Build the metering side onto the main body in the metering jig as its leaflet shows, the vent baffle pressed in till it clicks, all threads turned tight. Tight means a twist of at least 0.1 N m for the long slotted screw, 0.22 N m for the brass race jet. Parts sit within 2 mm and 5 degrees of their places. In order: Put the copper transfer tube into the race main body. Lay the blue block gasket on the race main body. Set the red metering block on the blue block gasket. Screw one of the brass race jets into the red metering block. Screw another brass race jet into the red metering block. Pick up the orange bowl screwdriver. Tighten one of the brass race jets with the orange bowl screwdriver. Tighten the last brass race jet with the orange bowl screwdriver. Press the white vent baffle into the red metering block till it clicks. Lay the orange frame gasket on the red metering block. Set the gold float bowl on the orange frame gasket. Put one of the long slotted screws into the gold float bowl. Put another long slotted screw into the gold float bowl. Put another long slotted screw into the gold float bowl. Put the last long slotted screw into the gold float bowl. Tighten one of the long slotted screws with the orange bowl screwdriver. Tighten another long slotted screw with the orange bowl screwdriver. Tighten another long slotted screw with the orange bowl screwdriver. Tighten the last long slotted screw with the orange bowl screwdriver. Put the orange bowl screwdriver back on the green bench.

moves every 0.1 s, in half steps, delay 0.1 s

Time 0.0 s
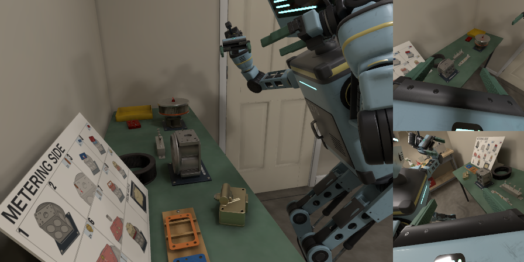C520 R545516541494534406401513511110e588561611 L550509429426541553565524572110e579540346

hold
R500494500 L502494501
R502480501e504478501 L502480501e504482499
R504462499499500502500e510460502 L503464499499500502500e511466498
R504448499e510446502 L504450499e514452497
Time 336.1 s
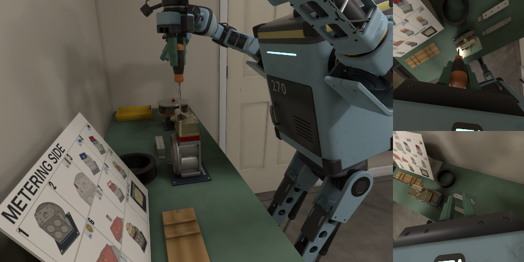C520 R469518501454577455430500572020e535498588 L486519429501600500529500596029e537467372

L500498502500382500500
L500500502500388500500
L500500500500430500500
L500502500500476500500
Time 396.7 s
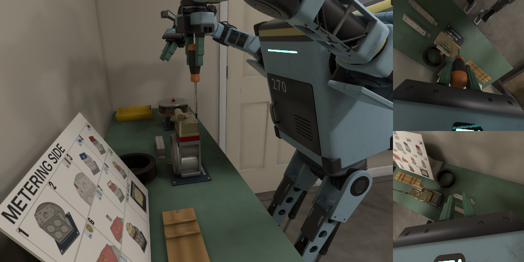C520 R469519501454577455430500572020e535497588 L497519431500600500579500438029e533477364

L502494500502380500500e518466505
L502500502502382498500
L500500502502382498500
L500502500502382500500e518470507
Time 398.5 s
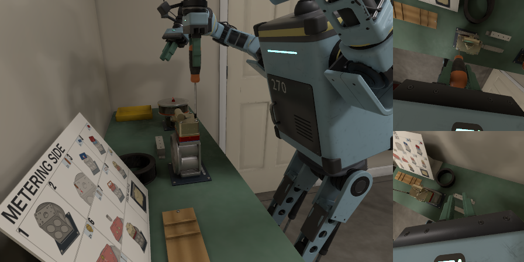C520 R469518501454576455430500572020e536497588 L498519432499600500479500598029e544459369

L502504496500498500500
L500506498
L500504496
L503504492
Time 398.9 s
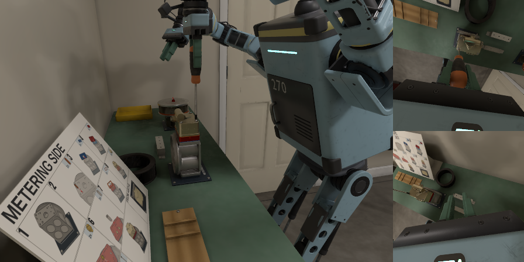C520 R469518501454576455430500572020e536497588 L498520431499600500478499598029e544460368

L503504488
L503504488
hold
hold
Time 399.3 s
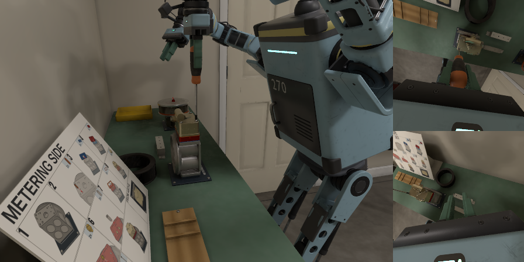C520 R469519501454576455430500572020e536497588 L499520430499600502478497598029e545460366

L500506500496506498500
L498506506496514500500
L498504506496524500500e493500514
L498504504498536500500
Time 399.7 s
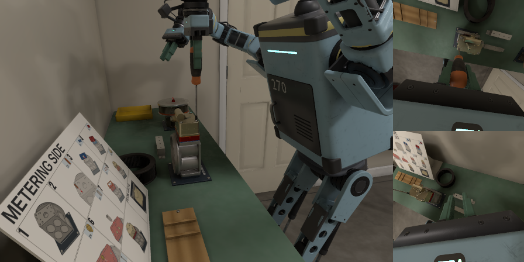C520 R469518501454577455430500572020e536497588 L498521430499600501485499599029e544460368

L500504500498564500500
L498504500500592502500
L498504498500604500500
L498504500500606500500e483528489
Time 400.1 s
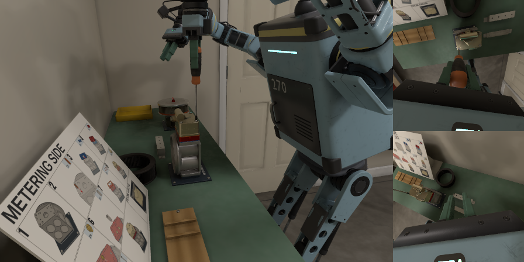C520 R469518501454576455430500572020e536497588 L498521431499600500538500593029e540465366

L498504500500606500500
L498504502500606500500
L498504500500606500500
L500504500500606500500
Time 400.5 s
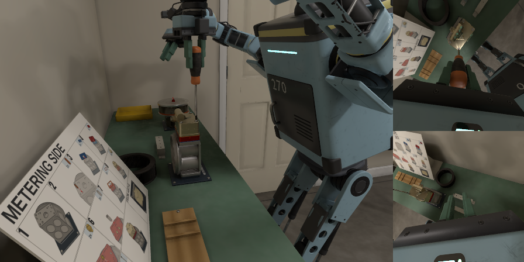C520 R469518501454576455430500572020e536497588 L498521431500600500592501538029e536472364

L500504502500606500500e487528491
L500504502500606500500
L500504502500606500500
L500504502500606500500e488524497
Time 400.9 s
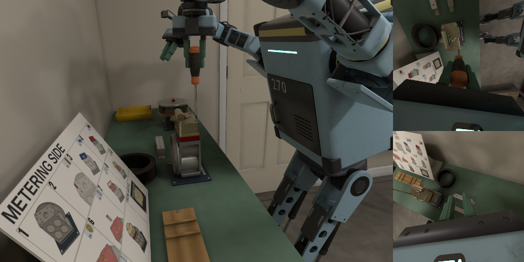C520 R469518501454576455430500572020e536497588 L498521431499600500592501462029e533477363

L500504500500604500500
L502502500500596500500
L500496500500552498500
L500488500500498498500
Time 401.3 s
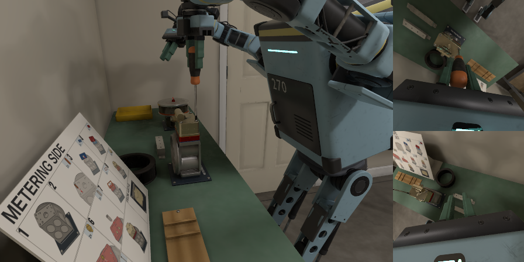C520 R469519501454577455430500572020e536497588 L498521431499600500545501411029e531481363

L500488500500442498500
L500494500500402498500e514470503
L500498500502386500500
L500498500502382500500
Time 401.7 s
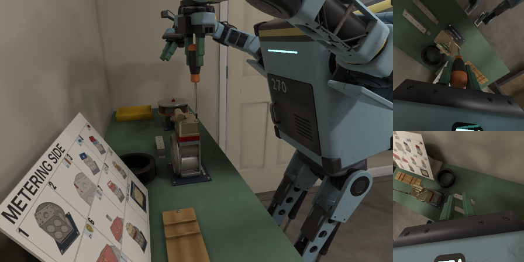C520 R469519501454577455430500572020e536497588 L498519431500600500583500444029e534476364

L500498500502382500500
L500500500500380498500e517466509
L500500502500380498500
L500498502502382500500
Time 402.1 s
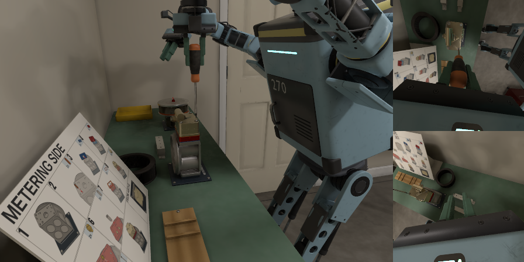C520 R469518501454576455430500572020e536497588 L498519431500600500596500529029e537470365

L500500502502382500500
L500500500500380500500e523464514
L502500502500380498500
L502498502502382500500
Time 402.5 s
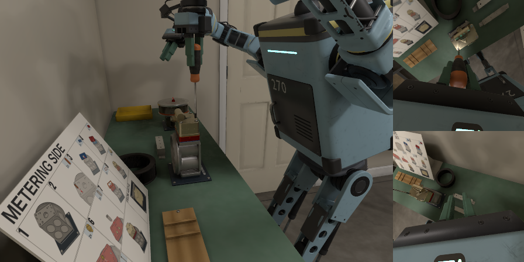C520 R469519501454577455430500572020e536497588 L498519431500600500537500593029e542463368

L500498502502382500500e525464520
L500500502500388498500
L500500502500430500500
L500502502500476500500
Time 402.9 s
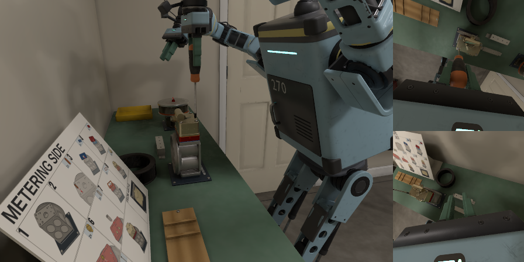C520 R469518501454576455430500572020e536497588 L498519432500600500456500590029e546457371

L500504500
hold
L500500500500500500500
hold
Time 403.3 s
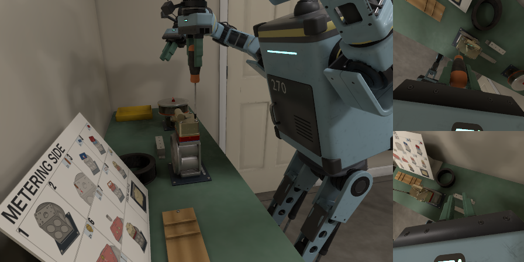C520 R469518501454576455430500572020e536497588 L498519432500600500453500588029e546457371

hold
L500502498500496500500
L500504496500494500500
L502504496500496500500
L502504496500498500500
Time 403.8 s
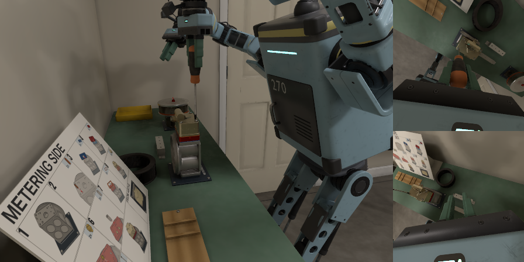C520 R469518501454576455430500572020e536497588 L498520431500600500450500587029e546457371

L502504496
L505504492
L507504490
L507504488
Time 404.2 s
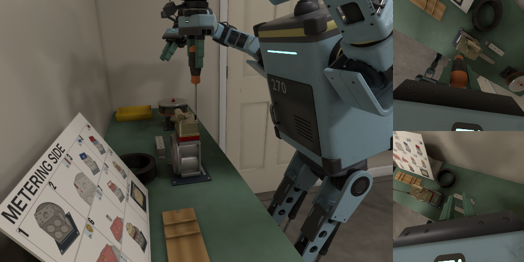C520 R469519501454576455430500572020e536497588 L498520431498600502450498586029e547457369

L505504490
hold
L500506500496506498500
L496506506496514498500
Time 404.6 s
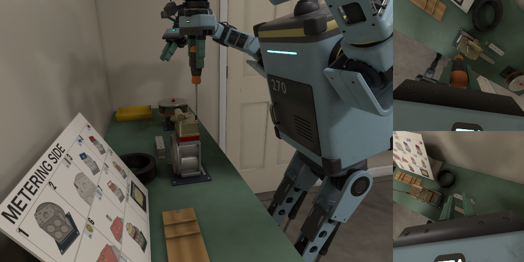C520 R469519501454576455430500572020e536497588 L499520430499600502451497587029e547457368

L496504506496524498500
L498504502498538500500
L500504500500568502500
L500504498500596502500e483526481
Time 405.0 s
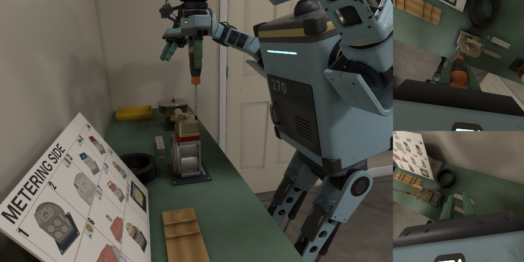C520 R469518501454576455430500572020e536497588 L498521431499600500480500598029e544460368

L498504498500610500500
L496504500498612500500
L496504500498612500500e479532488
L498504500500614500500
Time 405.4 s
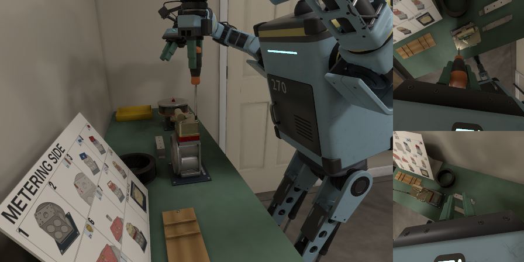C520 R469518501454576455430500572020e536497588 L498521431500600500559500581029e540466366

L498504500500614500500
L498504500500614500500e482530493
L500504500500612500500
L500504502500612502500
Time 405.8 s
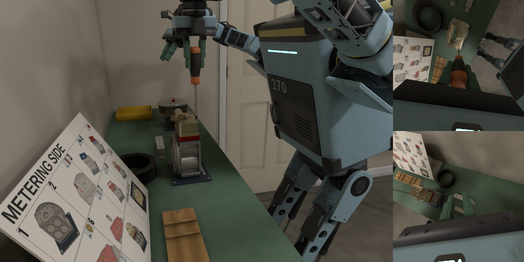C520 R469519501454577455430500572020e536497588 L498521431500600500599500510029e536473364

L500504502500614500500
L500504500500614500500e486526497
L500504500500614500500
L500504500500612500500
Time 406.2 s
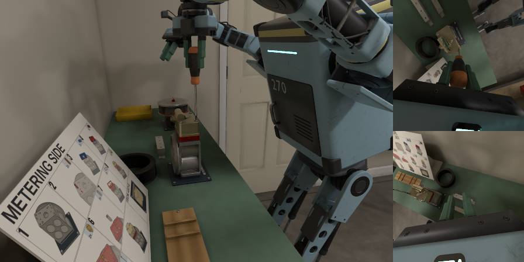C520 R469518501454576455430500572020e536497588 L498521431499600500573501432029e533478363

L500504500498612500500
L500502500498604500500
L500496500
L500488500500500500500e504490502
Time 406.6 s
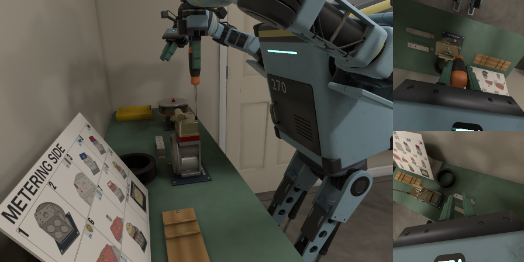C520 R469519501454577455430500572020e536497588 L498521431500600501517501401029e530484363

L500486500500444500500e512472503
L500494500500402498500
L500500500502384498500
L498498500502382500500
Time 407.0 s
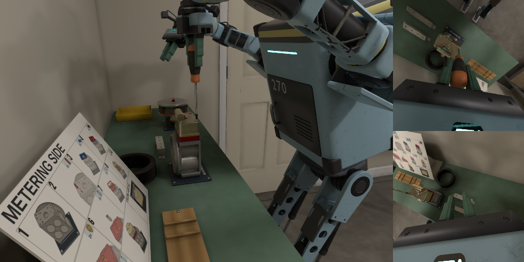C520 R469518501454577455430500572020e536497588 L498519431500600500571500429029e533478364

L500500500502382500500e514470503
L500500500502380500500
L502498500502382500500e518466507
L500502500502380498500
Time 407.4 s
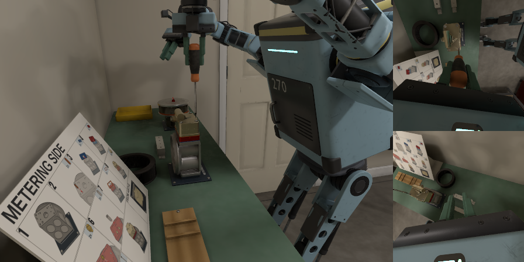C520 R469519501454576455430500572020e536496588 L498519431499600500599501511029e536472364

L500498502502382498500
L502498502500382498500e521464514
L502498502500380498500
L502498502500380500500
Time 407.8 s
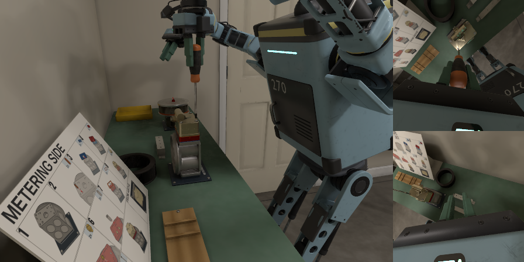C520 R469519501454577455430500572020e536497588 L498519431500600500553500585029e540465367

L502498502502382500500e523464516
L502500502502390500500
L500500502500430500500
L500506500
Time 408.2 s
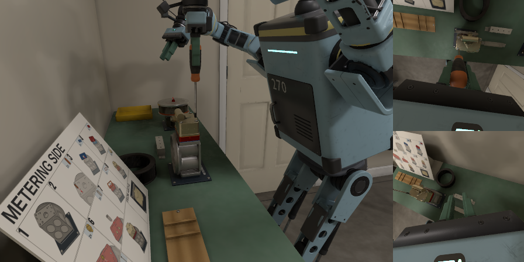C520 R469518501454576455430500572020e536497588 L498519432499600500482500598029e544459370

L498502500500496500500
hold
hold
hold
L500502498500498500500
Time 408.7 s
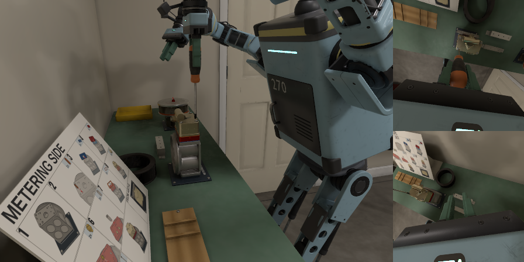C520 R469518501454576455430500572020e536497588 L498519432499600500480500598029e544459370

L500506496500494500500
L500506496
L502504498
L502504496
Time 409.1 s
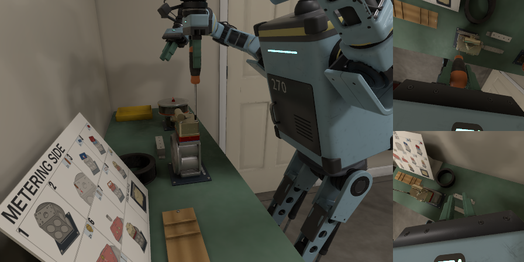C520 R469518501454576455430500572020e536497588 L498520431499600501478499597029e545459369

L503504492
L503504488
L503504486
hold
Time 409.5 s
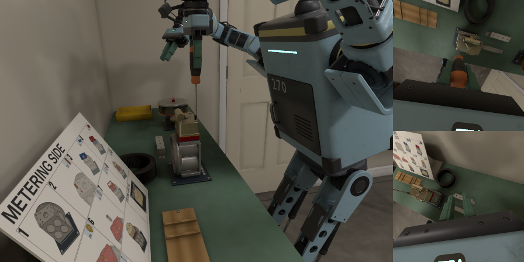C520 R469519501454576455430500572020e536497588 L498520430499600502478498597029e545459367

hold
L500506502494506498500
L500508506494512498500
L500506506496524500500
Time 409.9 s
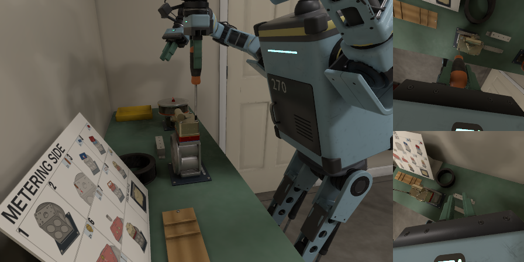C520 R469518501454576455430500572020e536497588 L498521430499600501481499598029e544460368

L500506502498530500500
L500506500500522500500
hold
hold
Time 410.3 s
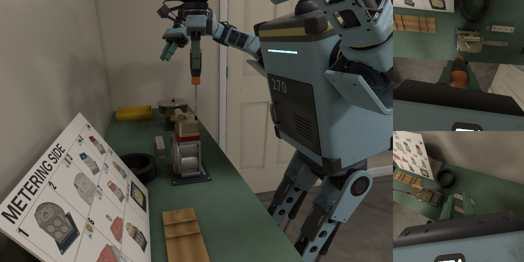C520 R469518501454576455430500572020e536497588 L498521430499600500497500600029e543461368

hold
L500506500500548500500
L500506500498596500500e483526489
L498506498500614500500
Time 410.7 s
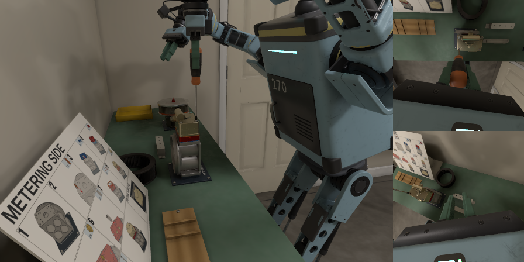C520 R469519501454576455430500572020e536497588 L498521431499600500521500598029e542463366

L498506498500616500500
L498506498498618500500e481532489
L498506500498616500500
L498506500498616500500
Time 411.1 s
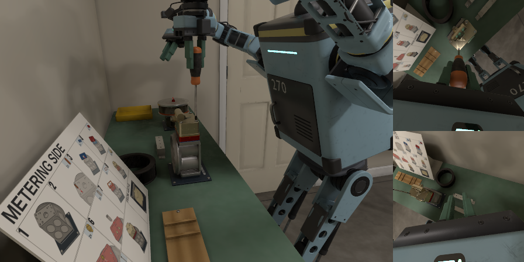C520 R469518501454576455430500572020e536497588 L498521431499600500588501548029e538470364

L498506500498612500500
L498506498498586500500e486524497
L498504498500558500500
L498504498500546500500
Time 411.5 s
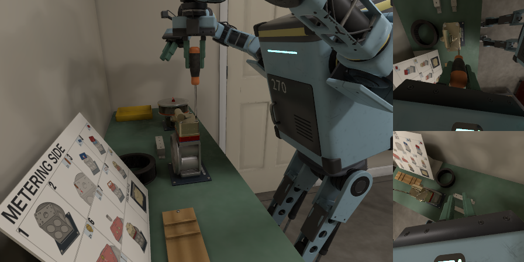C520 R469519501454577455430500572020e536497588 L498521431499600501598501479029e535475363

L498504500498544500500
L498504500498542500500
L500504500498542500500
L500504500498542500500e498506498
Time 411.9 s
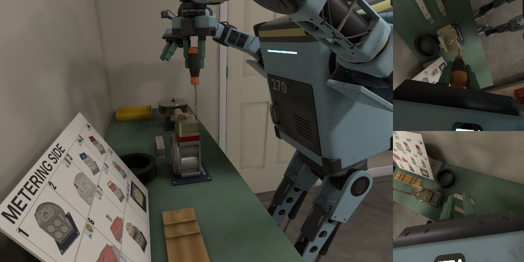C520 R469518501454576455430500572020e536497588 L498521431500600501586501449029e533478363

L500504500498542500500
L500504500498542500500
L498504500498542500500
L498504500500542500500
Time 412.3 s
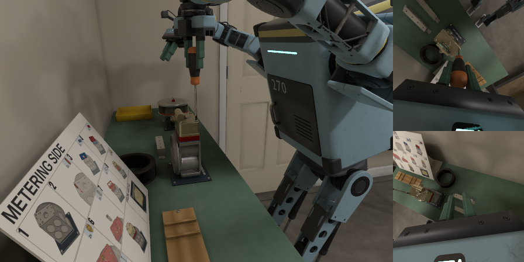C520 R469518501454576455430500572020e536497588 L498521431500600501567501425029e532480363

L500504500500542502500
L500504500498542502500
L498504500498542500500
L498504500498532500500
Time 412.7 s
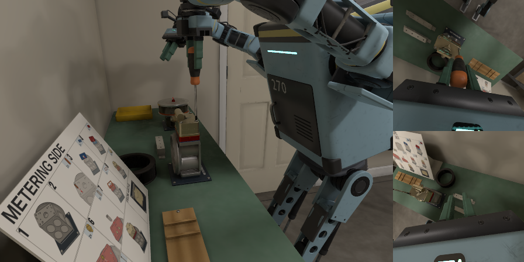C520 R469518501454576455430500572020e536497588 L498521431500600501541501409029e531482363

L500500500500492500500
hold
hold
hold
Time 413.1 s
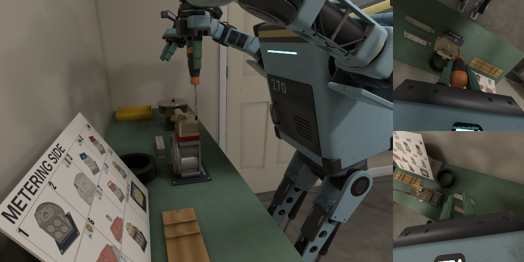C520 R469518501454576455430500572020e536497588 L498521431500600501541501409029e531482363

hold
L500500500500490500500
L500498500500482500500
L500486500500486500500
L500474500500488500500
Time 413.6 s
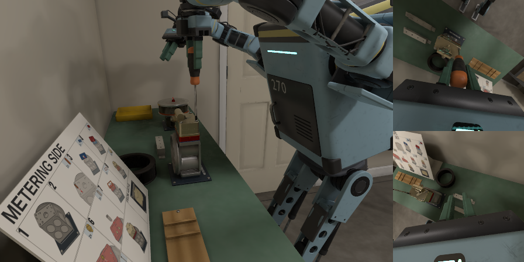C520 R469518501454576455430500572020e536497588 L497521431500600500548500413029e531481363

L496468506500460500500
L491468511500424500500e511464519
L489470513502406498500e510462523
L489472515502402500500e510466527
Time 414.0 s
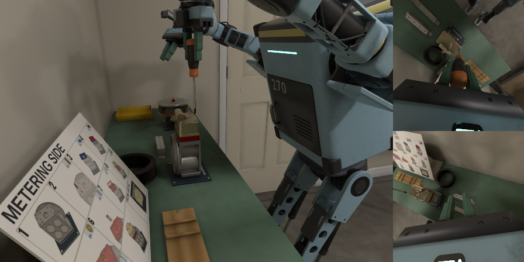C520 R469518501454576455430500572020e536496588 L496514433500600500579500438029e533475367

L485476517500402500500e510466531
L483480519500402498500e508472533
L484476525502402500500e510468535
L482490523502402500500e503478536
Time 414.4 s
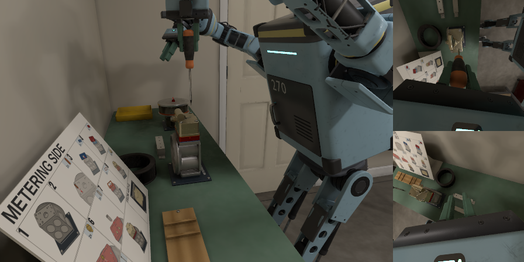C520 R469518501454576455430500572020e536497588 L493508437500600500600500508029e535468374

L480488523500402500500e507476539
L480492525500402498500e505480542
L480492527500402500500
L480498525500404500500
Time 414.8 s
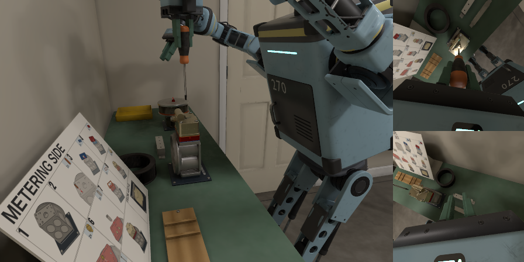C520 R469518501454576455430500572020e536497588 L489506442500600500568500573029e536464383

L480498523500404500500
L480500523502402500500
L482504521502402500500
L484504521500402500500e507490539
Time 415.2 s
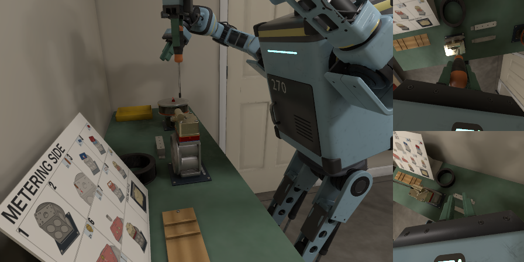C520 R469518501454577455430500572020e536497588 L485506447500600501502499600029e537462391

L487506519500402498500e507490541
L487510515500404500500e506494532
L489518511500414500500e504498522
L493526510500428500500e501500516
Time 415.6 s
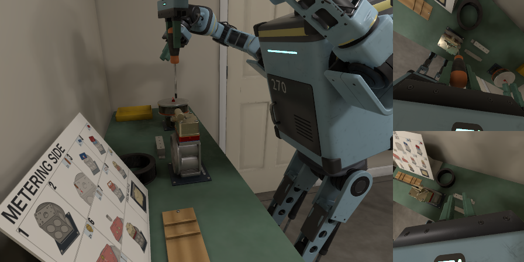C520 R469519501454577455430500572020e536497588 L482508451499600500435500576029e538461399

L496530506500456500500e502500506
L498532502502484500500
L500526500
L500516498500500500500
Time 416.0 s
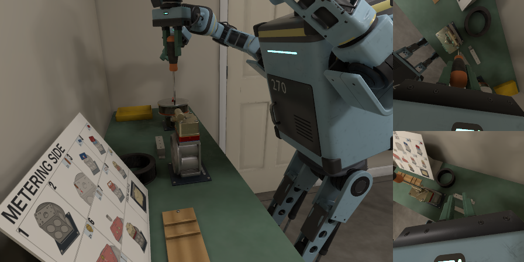C520 R469518501454576455430500572020e536497588 L481515452499600501417499556029e538461399

hold
hold
hold
hold
L500500500500498500500
